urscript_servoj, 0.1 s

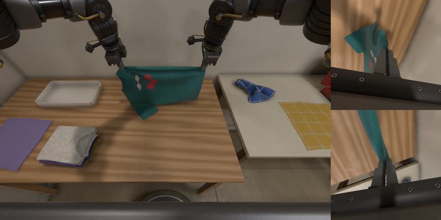R joints 113 14 -118 72 -67 14 -121, 682 -182 268, 27 0 -96, 96 0 27, 5. L joints 111 19 -114 73 -70 12 56, 681 208 267, 27 -1 -96, 96 0 27, 4. Torso joints 729. Base. Head 0 52. Camera 126 0 648, 61 0 -79, 0 -100 0
servoj([1.9657, 0.2522, -2.0613, 1.2652, -1.1655, 0.2492, -2.1080]) # right
rq_move(244) # right
servoj([1.9376, 0.3275, -1.9895, 1.2788, -1.2183, 0.2011, 0.9695]) # left
rq_move(247) # left
set_torso([0.729])
set_base([0.000, 0.000, 0.0000])
set_head([0.0004, 0.9086])

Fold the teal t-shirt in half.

servoj([2.0102, 0.2499, -2.0520, 1.2754, -1.1893, 0.2548, -2.1039]) # right
rq_move(240) # right
servoj([1.9782, 0.3339, -1.9740, 1.2862, -1.2413, 0.2065, 0.9671]) # left
rq_move(252) # left
set_base([0.000, 0.000, -0.0001])
set_head([-0.0011, 0.9088])
